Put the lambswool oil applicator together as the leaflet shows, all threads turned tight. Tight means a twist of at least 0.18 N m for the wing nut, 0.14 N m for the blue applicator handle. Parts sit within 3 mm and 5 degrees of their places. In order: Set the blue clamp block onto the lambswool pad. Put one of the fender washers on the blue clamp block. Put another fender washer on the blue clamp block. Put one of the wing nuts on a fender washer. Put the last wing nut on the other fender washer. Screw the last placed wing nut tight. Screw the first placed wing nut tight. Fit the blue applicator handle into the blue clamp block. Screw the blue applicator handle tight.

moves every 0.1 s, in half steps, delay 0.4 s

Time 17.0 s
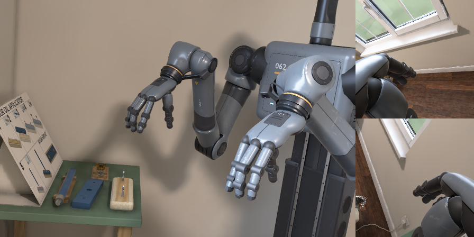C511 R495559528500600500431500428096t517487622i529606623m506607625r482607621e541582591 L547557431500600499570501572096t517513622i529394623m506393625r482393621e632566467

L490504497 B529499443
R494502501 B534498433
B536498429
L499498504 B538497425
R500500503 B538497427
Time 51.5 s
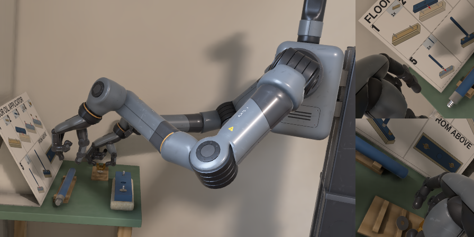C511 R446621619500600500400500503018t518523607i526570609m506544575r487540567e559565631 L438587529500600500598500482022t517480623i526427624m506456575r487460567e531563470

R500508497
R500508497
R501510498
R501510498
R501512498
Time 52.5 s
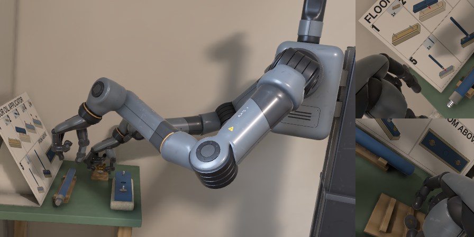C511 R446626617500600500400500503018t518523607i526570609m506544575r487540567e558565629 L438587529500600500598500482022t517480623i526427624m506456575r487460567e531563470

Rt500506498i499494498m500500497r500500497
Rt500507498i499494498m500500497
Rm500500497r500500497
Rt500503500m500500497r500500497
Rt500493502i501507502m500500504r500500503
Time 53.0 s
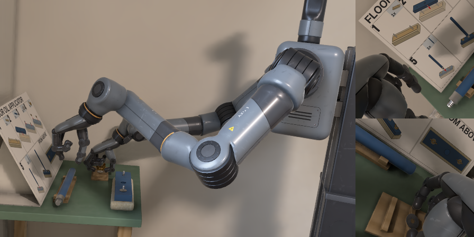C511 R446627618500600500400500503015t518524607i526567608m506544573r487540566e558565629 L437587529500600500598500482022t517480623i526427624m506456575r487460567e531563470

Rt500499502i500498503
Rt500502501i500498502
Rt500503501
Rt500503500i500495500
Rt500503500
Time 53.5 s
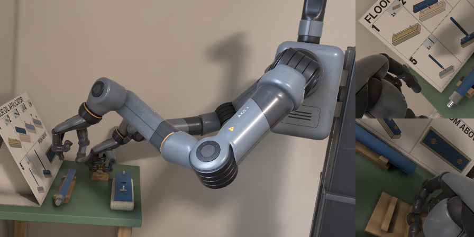C511 R446627618500600500400500503011t518527607i526566607m506544572r487540564e558565629 L438587529500600500598500482022t517480623i526427624m506456575r487460567e531563470

Rt500499499i500499499
Rt501502498i500497498m500500498r500500499
Rt501506497i500495496m500500497r500500497
R501502498i500494497m500500497
Rt501508497i500493497m500500497r500500497
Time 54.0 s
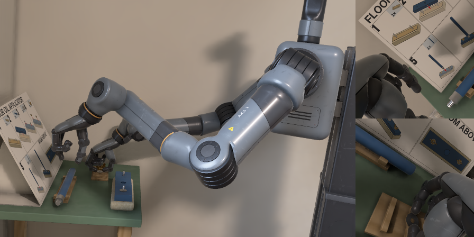C511 R446626617500600500400500503006t517530608i525561610m506544575r487540566e558565629 L438587529500600500598500482022t517480623i526427624m506456575r487460567e531563470

Rm500500497r500500497
Rm500500497
R500504500m500500497r500500497
hold
Rm500500497r500501497
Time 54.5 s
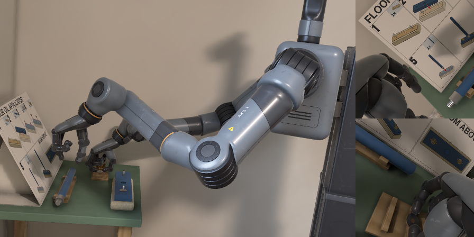C511 R446626617500600500400500503007t517530607i525561609m506544571r487540563e558565629 L438587529500600500598500482022t517480623i526427624m506456575r487460567e531563470

hold
Rm500500497r500501498
hold
hold
R505484497500502500500m500501499r500501499
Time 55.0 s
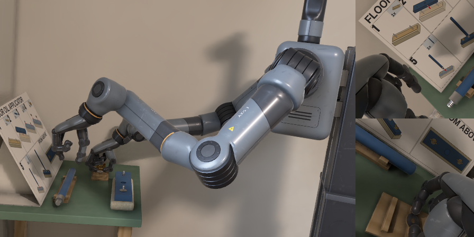C511 R446626617500600500400500503007t517530607i525561609m506544566r487541558e558565629 L438587529500600500598500482022t517480623i526427624m506456575r487460567e531563470

R513466490
R530456470502506501500
R551456451500510500500
R568458437501512498500
R573458431501512498500
R572462430500512500500
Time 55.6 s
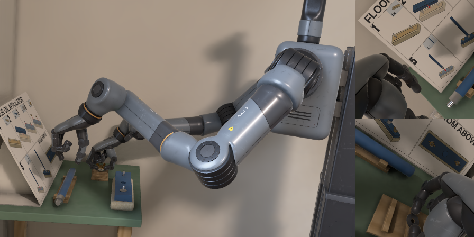C511 R448622616500600500400500505007t517530607i525561609m506545564r486543556e562568630 L437587529500600500598500482022t517480623i526427624m506456575r487460567e531563470

R564470436500510500500
R548486452500508497500
R533500467
R514506483501502498500
hold
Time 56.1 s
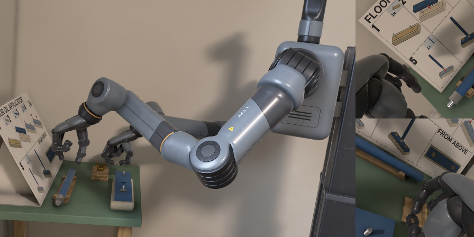C511 R466612599499600500401499515007t516530607i525561609m506545564r486543556e575576627 L438587529500600500598500482022t517480623i526427624m506456575r487460567e531563470

R500500500
hold
hold
R501500496
R499502492
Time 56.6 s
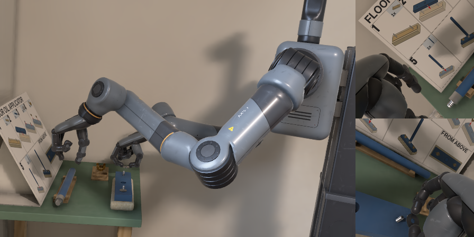C511 R472611593500600501402500518007t516530607i525561609m506545564r486543556e578578625 L437587529500600500598500482022t517480623i526427624m506456575r487460567e531563470

R499502489
R499500489
R499500489
R499502489e494498501
R499504492
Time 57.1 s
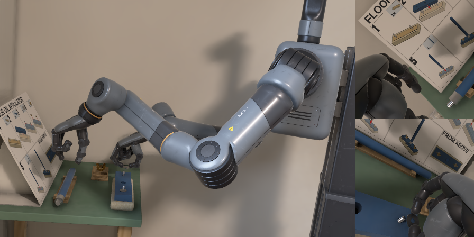C511 R472611591500600501402500518007t516530607i525561609m506545564r486543556e577578624 L438587529500600500598500482022t517480623i526427624m506456575r487460567e531563470

R498504496t503508497
R497506500
R496508502
R497508503
R497508503
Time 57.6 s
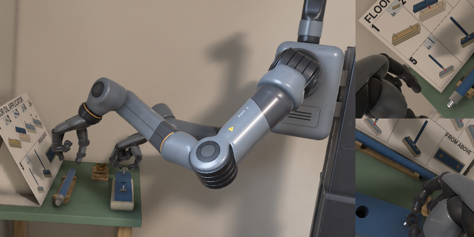C511 R471612589500600501402500518007t517530607i525561609m506545564r486543556e576578623 L438587529500600500598500482022t517480623i526427624m506456575r487460567e531563470

R497510503
R499510502
R500510500
R500512500
R500512500
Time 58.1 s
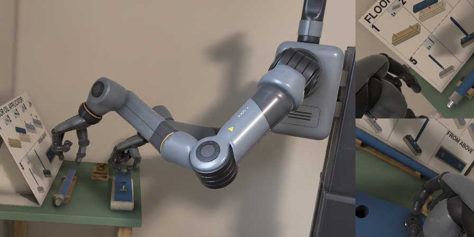C511 R470615590500600501402500518007t517529608i525561609m506545564r486543556e576577623 L438587529500600500598500482022t517480623i526427624m506456575r487460567e531563470

R500510500
R500510500
R500510500
hold
R500500500
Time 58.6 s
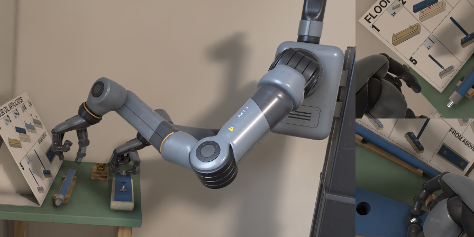C511 R470617590500600501402500518007t517529608i525561609m506545564r486543556e576578623 L438587529500600500598500482022t517480623i526427624m506456575r487460567e531563470

hold
hold
hold
hold
hold
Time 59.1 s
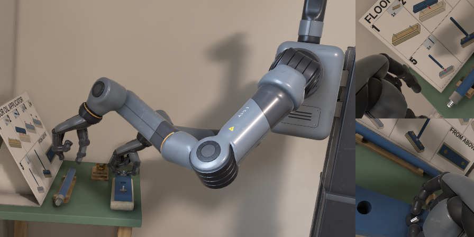C511 R470618590500600501402500518007t517529607i525561609m506545564r486543556e576578623 L438587529500600500598500482022t517480623i526427624m506456575r487460567e531563470

Rt502506498i500495497
Rt501502499i500498499
Rt500499500i500501500
Rt500498500i500502500
Rt500497500i500503500
Rt500497500i500503500
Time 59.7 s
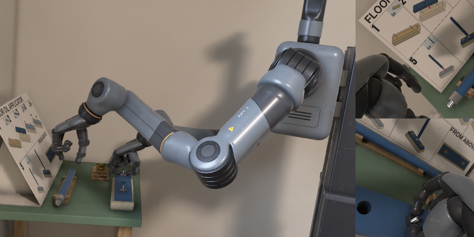C511 R470618590500600501402500518007t518529607i525561609m506545564r486543556e576578623 L438587529500600500598500482022t517480623i526427624m506456575r487460567e531563470

R502500501t500497500i500504500
Ri500504500
R500496500t500499500
R500478500i500501500
R496458505500504500500m500499503r500499503
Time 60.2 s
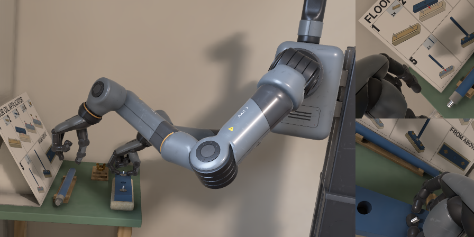C511 R470618590500600501402500518012t517526607i526565608m506545564r486543556e577578623 L438587529500600500598500482022t517480623i526427624m506456575r487460567e531563470

R485444524500514500500m500499507r500499505
R473442545500524500500m500498507r500499505
R457456571498526499500m500500507r500499506
R447478589498524499500r500499505
R442492598500522500500m500500503r500499504
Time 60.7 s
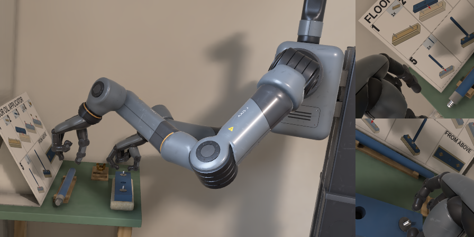C511 R469610592500600501403500523014t517525607i526567609m506544567r487542559e575577623 L438587529500600500598500482022t517480623i526427624m506456575r487460567e531563470

R442504598502522501500
R444522592502526501500m500500501r500500501
R451540581500528500500
R464562559500528500500e467476499
R478576536500524503500e475480502
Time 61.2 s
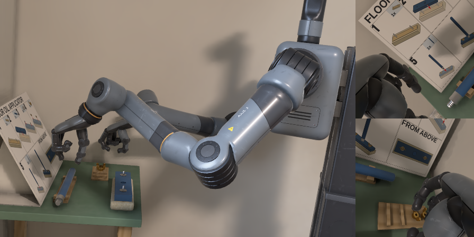C511 R455604614501600500410501544014t517525607i526567609m506544574r487540566e564571625 L437587529500600500598500482022t517480623i526427624m506456575r487460567e531563470

R492568516502514504500e486490501
R499550504502506501500
R501528498
hold
hold
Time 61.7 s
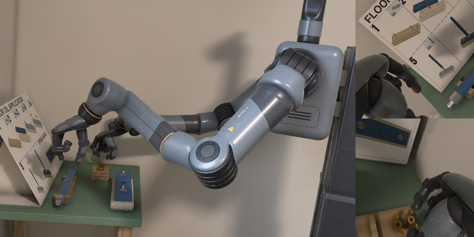C511 R446619629500600499422501562014t517525607i526567609m506544575r487540566e556565625 L437587529500600500598500482022t517480623i526427624m506456575r487460567e531563470

hold
hold
R498502499
R497506497502498501500
R497508495
R498508496
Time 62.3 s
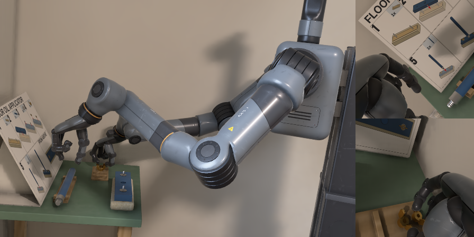C511 R447623628500600500422500563014t517525607i526567609m506544575r487540566e556565624 L438587529500600500598500482022t517480623i526427624m506456575r487460567e531563470

R498508499
R498508499
R498510499
R498510499
R498510499
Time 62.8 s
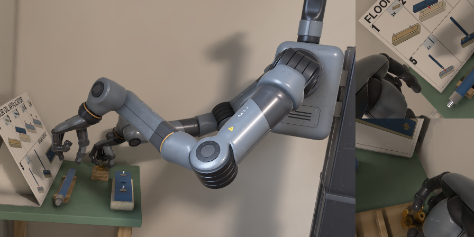C511 R446625628500600500422500562014t517525607i526567609m506544575r487540566e555565623 L438587529500600500598500482022t517480623i526427624m506456575r487460567e531563470

R500512500
R500512500
R500510500
R500500500
Ri500500501
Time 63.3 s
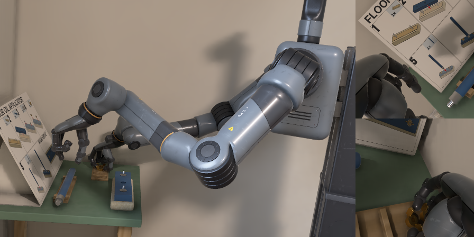C511 R445628628500600500422500562014t517525607i526567609m506544575r487540566e554564622 L438587529500600500598500482022t517480623i526427624m506456575r487460567e531563470

R502500501
hold
hold
hold
hold
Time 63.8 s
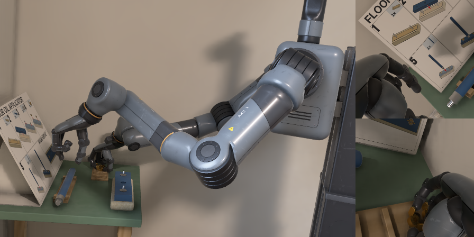C511 R445628627500600500422499562014t517525607i526567609m506544575r487540566e554564622 L437587529500600500598500482022t517480623i526427624m506456575r487460567e531563470

hold
Rt500502501i500497500
Rt500505501i500495500
Ri500495500
Ri500495500
Ri500495500
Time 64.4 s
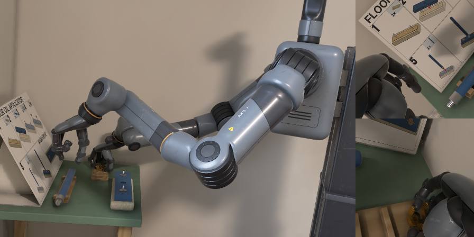C511 R445628627500600500422499562013t517525607i526566609m506544575r487540566e554564622 L438587529500600500598500482022t517480623i526427624m506456575r487460567e531563470

R500502500t500502500i500495500
Rt500500499i500499500
Ri500498499
R500504500t501503498i500497497m500500497r500500497
hold
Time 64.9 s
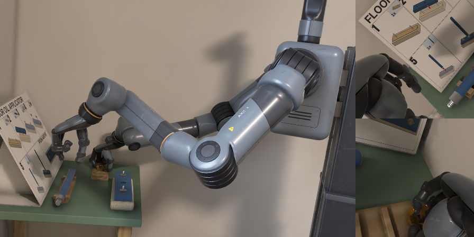C511 R445628627500600500422500562005t517530608i525559609m506544575r487540566e554564622 L438587529500600500598500482022t517480623i526427624m506456575r487460567e531563470

Rt500505499i499495499m500500497r500500497
Rt500503500i500496500m500500497r500500497
Ri500497500m500500497r500500497
Rt501503499m500500497r500500497
Rt501504499i500497498m500500497r500500497
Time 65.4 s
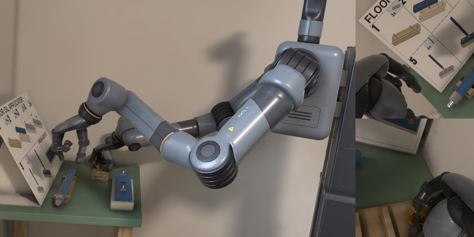C511 R445628627500600500422500562004t518530607i525558608m506544572r487540564e554564622 L438587529500600500598500482022t517480623i526427624m506456575r487460567e531563470

Ri500496498m500500497
Rm500500497r500501498
Rm500500497
Rm500501498r500501499
hold
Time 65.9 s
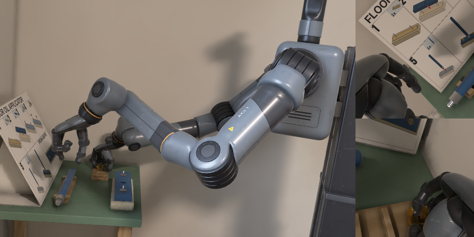C511 R445628627500600500422499562004t517531607i525557609m506544567r487540559e554564622 L438587529500600500598500482022t517480623i526427624m506456575r487460567e531563470

Rr500501499
R500496500
R500476500500498500500
R499452502499494502500t501503499i500497499e509500526
R503424497499488502500t501502499i500498499m500500501r500500501e513498537
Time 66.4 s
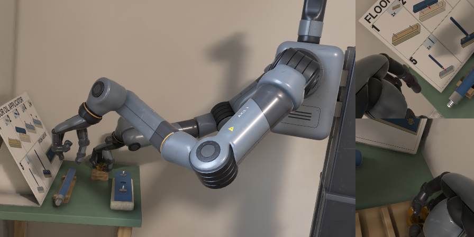C511 R445628627500600500422499562004t517531607i525557609m506545564r487542557e554564622 L438587529500600500598500482022t517480623i526427624m506456575r487460567e531563470

R506404487500480500500m500499502r500499502e515498538
R515400460500472500500m500499503r500499503
R528414432498468499500
R537444409500468497500
R543470392501470498500t501503499i500497498
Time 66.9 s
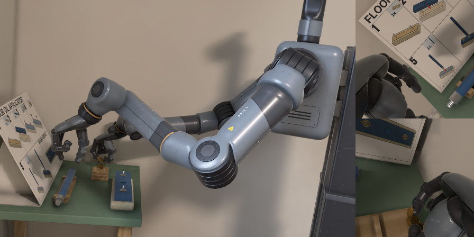C511 R446613626499600500417499555004t517530607i525557609m506545565r487542558e557564628 L437587529500600500598500482022t517480623i526427624m506456575r487460567e531563470

R546490385500474500500t501504499m500500499r500501499
R548496383498476499500i500496498m500501498r500501498
R548500383498474499500r500501498
R546500385498474499500t501505498i500495498m500501498r500500498e503506487
R546502385498476499500t501504499i500496499e497502487
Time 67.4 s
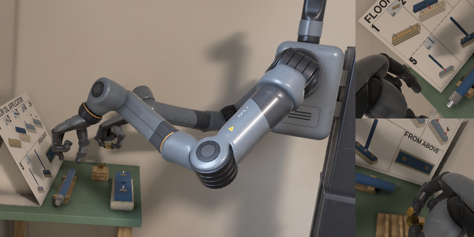C511 R456600602499600500405499530004t517530607i525557608m506544567r487542560e563569628 L438587529500600500598500482022t517480623i526427624m506456575r487460567e531563470

R545502387500478500500t501505499i500496498m500500499r500500499e491498490
R541516394498476499500t501504499e488496493
R536530410498474499500i500496498m500499501r500500501e495498491
R525542442498478499500e503504490
R510546475500486500500e508506496
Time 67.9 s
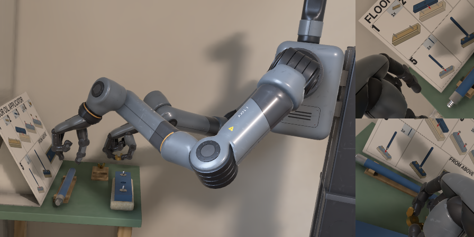C511 R469601571499600500400499508004t517531607i525557609m506545564r487542557e564571624 L438587529500600500598500482022t517480623i526427624m506456575r487460567e531563470

R502532494t502505499i500495498m500500499r500500499
R500510500t502503499i500497498
Rt501502499i500497499m500500501r500500501
Rm500500503r500499503
hold
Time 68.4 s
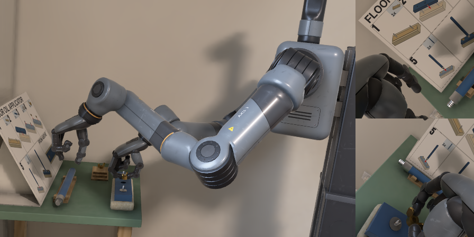C511 R474610558500600500400500492003t517531608i525557609m506544565r487542558e564572622 L438587529500600500598500482022t517480623i526427624m506456575r487460567e531563470

R503500497m500500503r500499502
R504502493
R503504490e494496501
R503504490e489492507
R502502491e488492508
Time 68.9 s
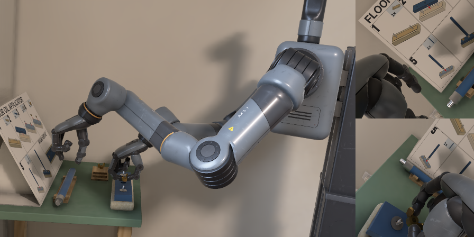C511 R475611558500600500400500493004t517530608i525557609m506544567r487541560e565572622 L438587529500600500598500482022t517480623i526427624m506456575r487460567e531563470

R501504493e489492507
R498506496498498499500
R497506500
R496508502500500500500
R495508503
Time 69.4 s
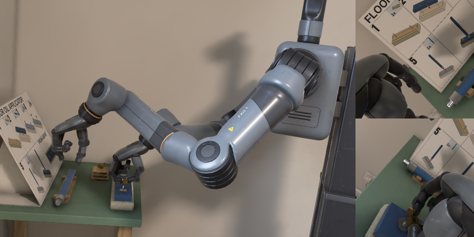C511 R475612555500600500400500493004t517530608i525557609m506544568r487541560e562570623 L438587529500600500598500482022t517480623i526427624m506456575r487460567e531563470

R497508503
R499510502
R500512500
R501510498
R500510500
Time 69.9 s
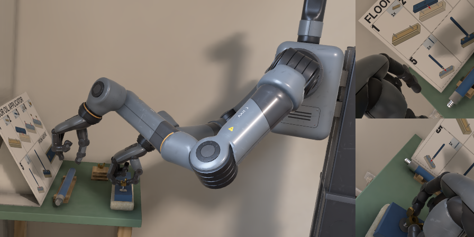C511 R474614556500600500400500492004t517530608i525557609m506544569r487541560e562570623 L438587529500600500598500482022t517480623i526427624m506456575r487460567e531563470

R500510500
R500506500
hold
hold
Rt501502500i500499499
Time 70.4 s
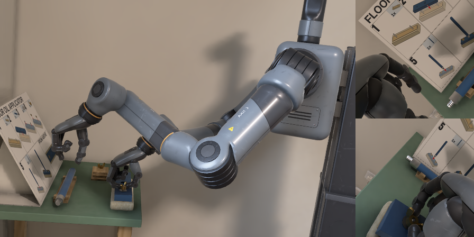C511 R474617555500600500400500492004t517530607i525557609m506544569r487541560e562571622 L438587529500600500598500482022t517480623i526427624m506456575r487460567e531563470

Rt500500501i500500501
Rt500499500i500501500
Rt500498500i500502500
Rt500497500i500502500
Rt500497500i500503500
Rt500495500i501509500m500500502r500500502
Rt501498500i501508500m500500504r500499504
Rt501500500m500500505r500499505
hold
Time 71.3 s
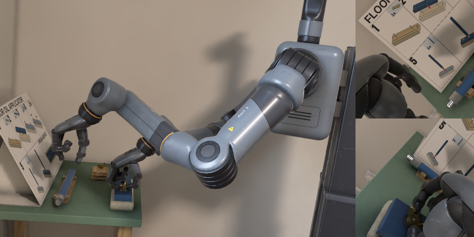C511 R474617556500600500400500492008t517527608i525559609m506544569r487541560e563571622 L437587529500600500598500482022t517480623i526427624m506456575r487460567e531563470

R500486500t500501500m500500502r500500502
R497464500m500500501
R485444508500502500500r500500501
R468434523500504500500
R454444553500506500500
